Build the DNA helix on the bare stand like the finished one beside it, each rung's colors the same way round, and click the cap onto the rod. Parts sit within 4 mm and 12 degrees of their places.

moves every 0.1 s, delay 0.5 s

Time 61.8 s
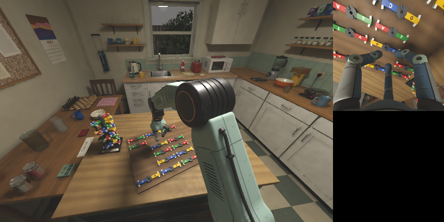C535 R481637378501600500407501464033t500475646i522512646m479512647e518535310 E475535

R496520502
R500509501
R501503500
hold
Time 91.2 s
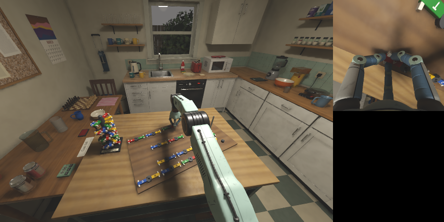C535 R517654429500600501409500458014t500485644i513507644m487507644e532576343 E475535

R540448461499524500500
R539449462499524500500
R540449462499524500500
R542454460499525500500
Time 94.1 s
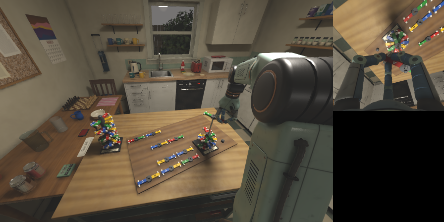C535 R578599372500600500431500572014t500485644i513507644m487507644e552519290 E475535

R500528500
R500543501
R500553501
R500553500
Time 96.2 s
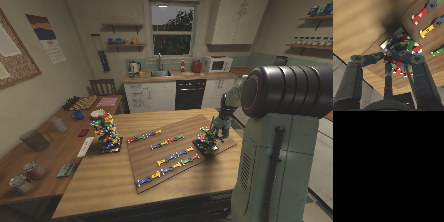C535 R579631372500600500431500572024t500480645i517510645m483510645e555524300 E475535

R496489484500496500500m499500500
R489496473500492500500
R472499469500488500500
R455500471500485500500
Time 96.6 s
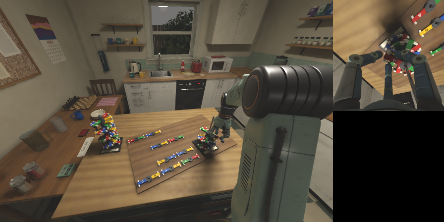C535 R578628372500600500431500572032t500476646i521512646m479512646e554523298 E475535

R446500474499483500500
R446500478499483500500
R447500489499483500500
R450500503500483501500
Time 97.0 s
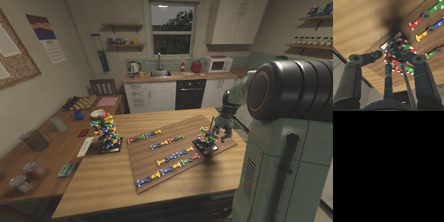C535 R575624364500600501425499566033t500475646i521512647m479512646e550518289 E475535

R454500521500483501500
R456500536500483501500
R457501545499483501500
R458500547500483501500
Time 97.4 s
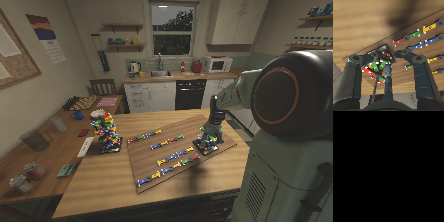C535 R553624353501600501411500545033t500475646i521512647m478512646e544515279 E475535

R459500547500483500500
R459500546501483500500
R459501546501483501500
R459504547501483501500
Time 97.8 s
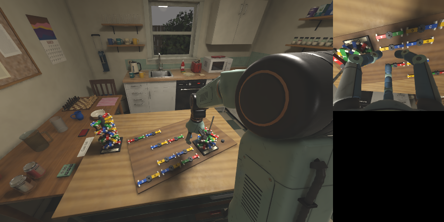C535 R533624363501600500402500521033t500475646i521512647m478512646e540519290 E475535

R459515547500483501500
R460528546500484500500
R463540543501485500500
R466548538501486501500
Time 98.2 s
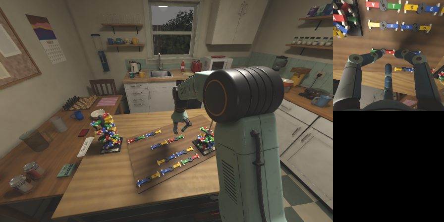C535 R514624383501600500400501496033t500475646i521512647m478512646e532529307 E475535

R473552531501489501500
R482548521501493501500
R491535512501496501500
R497520505
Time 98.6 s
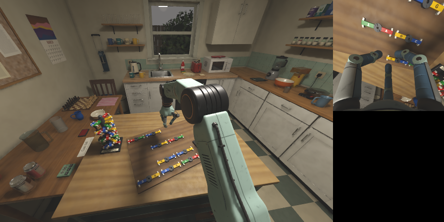C535 R497632402501600499404501471033t500475646i521512647m478512646e522548325 E475535

R500508501
R501502500501500500500
hold
hold
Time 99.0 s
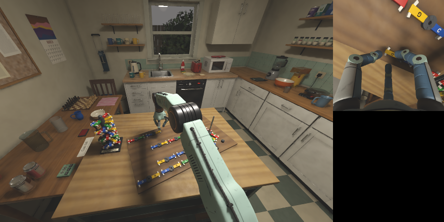C535 R486653413500600499410500457033t500475646i521512647m478512646e516569335 E475535

R500503499
R499506499500501500500
R499511499
R499514500t500505500i495497500m505498500
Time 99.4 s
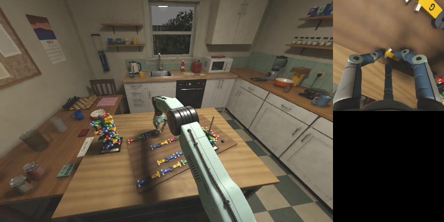C535 R486656414500600500410500457033t500475646i521512647m478512646e516569336 E475535

R500513500t500503500i497498499m502499500
R500508500t500510496i487492494m512493495
Rt500504500i496498500m504498500
hold
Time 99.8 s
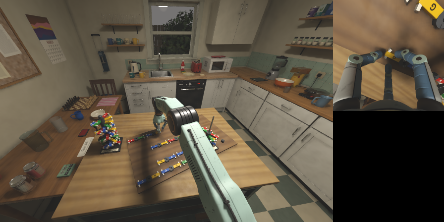C535 R486658414500600500410500457033t500475646i521512647m478512646e516570336 E475535

R500500500t500501500i497499499m504499499
R500500500t500511494i485491490m516491490
R500495500t500518489i477487483m524487483
R500487500t500516491i478488485m522488485
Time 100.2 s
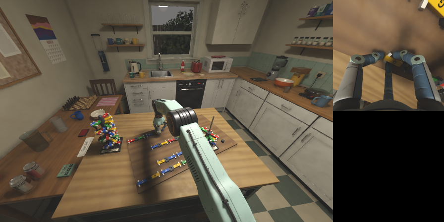C535 R486663414500600500410500457018t500482645i514508644m485508645e515572336 E475535

R501471499500501500500
R503455498500504500500t500515491i478488485m522488485
R509444496500515500500t500516491
R517440492500527500500i477488484m523487484
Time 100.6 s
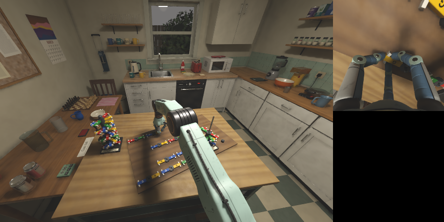C535 R486662414500600500410500457015t500484645i513507644m486508644e515571336 E475535

R526437488500539501500t500517490i475487483m524486483
R531437486500547501500
R533437485499550500500
R534438485499552500500
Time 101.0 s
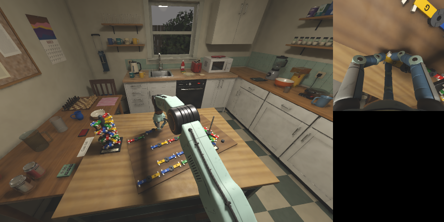C535 R487647413500600501407500462014t500485644i513507644m487507644e517562333 E475535

R535441485500553500500
R535447484500553500500
R534463485499552500500
R533480486499552500500
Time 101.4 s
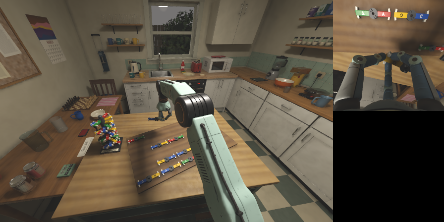C535 R498620409500600501402499522014t500485644i512507644m486507644e525546324 E475535

R533493486500553500500
R534498485500553500500
R534499485500552500500m525487483
R533500486500551500500
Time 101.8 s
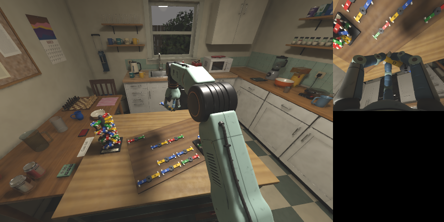C535 R513596402500600501446499584014t500485644i512507644m486507644e533535316 E475535

R533500486500552500500
R532500485500552500500
R533500485500551500500
R533500485500551500500
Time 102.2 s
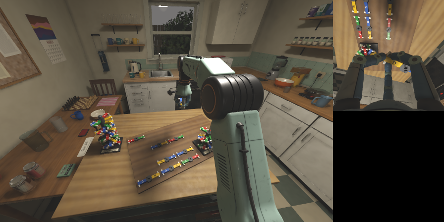C535 R528593396500600500521500598014t500485644i512507644m486507644e539528308 E475535

R531500487500549500500
R527500489500543500500
R519500492500530500500
R510500495500515499500
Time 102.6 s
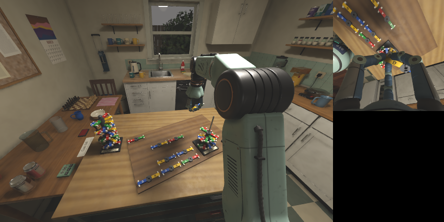C535 R542593390500600500584500555014t500485644i512507644m487507644e544524301 E475535

R503500498500506499500
hold
hold
R500500501500499500500
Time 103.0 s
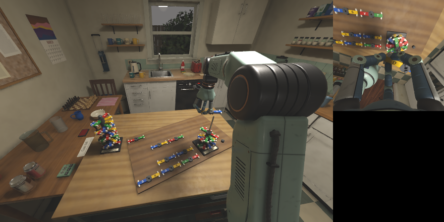C535 R555593384499600500599501490014t500485644i512507644m487507644e547522297 E475535

R499501501500498500500
R499505500
R500508500
R500511500
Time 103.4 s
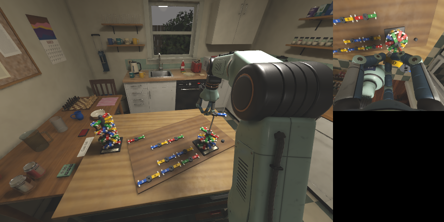C535 R556593384500600500598500481014t500485644i512507644m487507644e547521297 E475535

R500511500i475488482m525488482
R500509500
R500505500
R500502500
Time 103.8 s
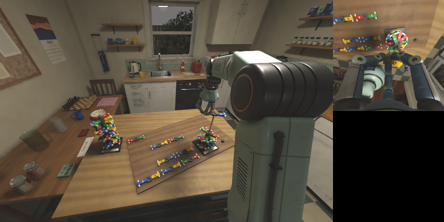C535 R556595384500600500598500483014t500485644i512507644m487507644e547522297 E475535

hold
hold
R500504500
R500511500
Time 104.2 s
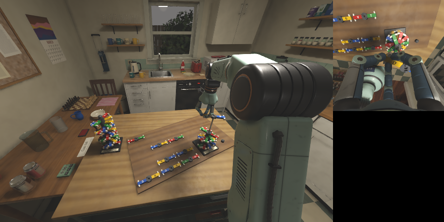C535 R556599384500600500598500483014t500485644i512507644m487507644e547522298 E475535

R500526501
R500540501
R500548500
R500548500
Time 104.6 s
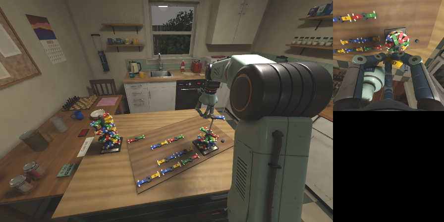C535 R556600384500600500598500483014t500485644i512507644m487507644e547522298 E475535

R500539500
R500528500
R500515500
R500507500t500513493i481490487m520491487
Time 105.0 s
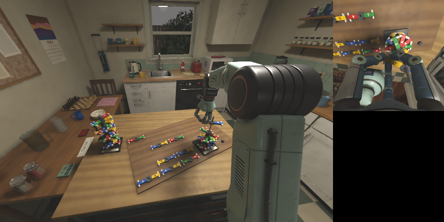C535 R556615384500600500598500483014t500485644i512507644m486507644e547524301 E475535

Rt500504498i493496497m507497497
R500501500t500499500i501500500m499500500
R500499500t500497500i502501500m498501500
R500498500t500497500i503502500m498502500
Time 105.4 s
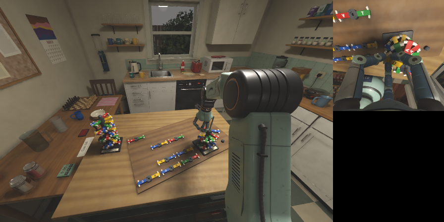C535 R556628384500600500598500482014t500485644i512507644m486507644e548526306 E475535

R500497500
Rt500499500m499501500
Ri502501500m499501500
Rt500497501i503502501m497502501
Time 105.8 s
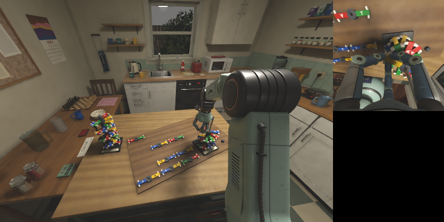C535 R556628384500600500598500482018t500483644i514508645m484508645e548526306 E475535

Rt500496502i504502502m496502502
R500496500t500496502i504502502
R499490500t500497501m498502501
R497485500t500498501
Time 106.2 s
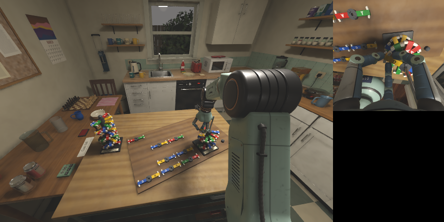C535 R556628384500600500598500483023t500481644i517510645m483510645e548526305 E475535

R492483500500499500500m499501500
R473489501500496500500
R453495500500493500500
R441499497500490500500
R438500494500488500500
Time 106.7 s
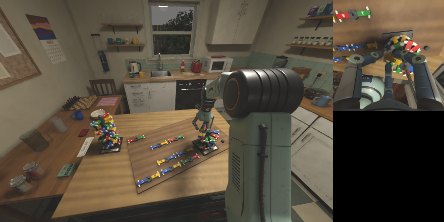C535 R556625384500600500598500482031t500476646i521512647m479512646e547525304 E475535

R439500493500486500500
R441501492500485501500
R441505492499485501500
R441510492499486501500
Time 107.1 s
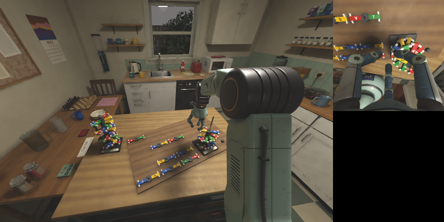C535 R542621384500600501599500490033t500475647i521512647m479513646e541524302 E475535

R442523493500486501500
R443537493500486501500
R447546494500487501500
R451550494500489501500
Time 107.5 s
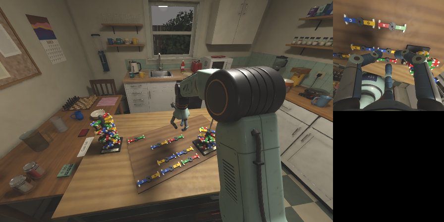C535 R515621380501600501599499511033t500475647i521512647m479513646e533525302 E475535

R462550495500491501500
R475546497501494501500
R488533499501497501500
R496518500
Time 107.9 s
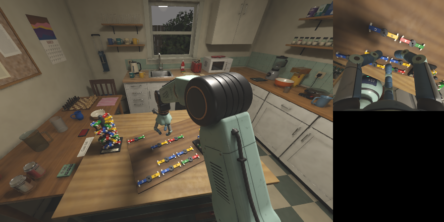C535 R490633377501600500595499532033t500475647i521512647m479513646e522532307 E475535

R500507500
R501502500500500500500
hold
hold
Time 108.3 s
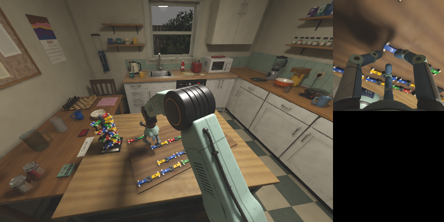C535 R476653374501600500590500543033t500475647i521512647m479513646e513541313 E475535

R500503500
R500506501
R500511501
R501514501t500506500i495497500m504497500
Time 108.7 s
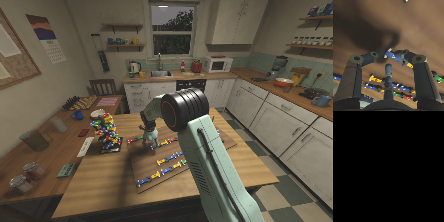C535 R475656374500600500590500543033t500475647i521512647m479513646e512542314 E475535

R501513500t500504499i497498499m502498499
R500508500t500511496i487492494m513493495
R499503500t500505500i496498500m504498500
Rt500502501
Rt500503499i495497498m505497498
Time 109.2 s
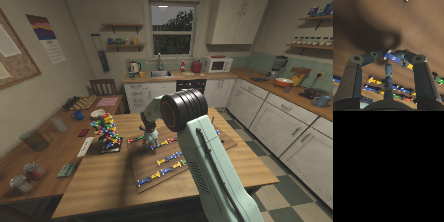C535 R475660375500600500590500543033t500476647i521512647m479513646e511544316 E475535

Rt500513492i482490488m518490489
R501496500t500521487i473485479m527485480
R501489500m525486481
R501473500t500518489i475486481
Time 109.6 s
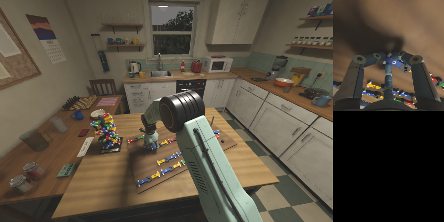C535 R475663375500600500590500543019t500483646i515508646m484509646e511545317 E475535

R503458500
R515447499
R528444499
R541444500
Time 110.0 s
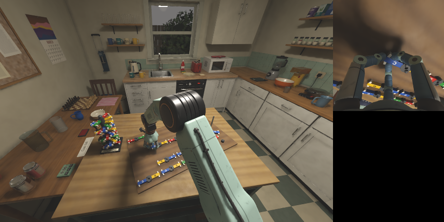C535 R476661375500600500590500543013t500486644i513507644m486508644e512544316 E475535

R549447500
R553448500
R554448500
R554449500
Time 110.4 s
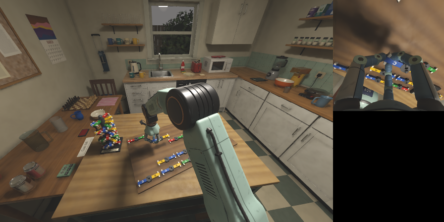C535 R482639375500600501590500543013t500486644i513507644m487508644e519533308 E475535

R554450500499501499500
R556454500
R560459500
R562473501
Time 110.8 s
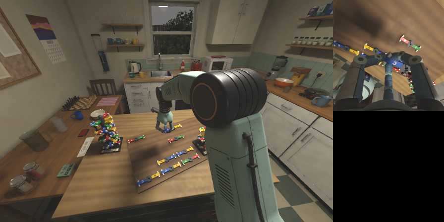C535 R504616375499600501590500543013t500486644i513507644m487508644e531523297 E475535

R561488501
R558496501
R550499500
R534501500
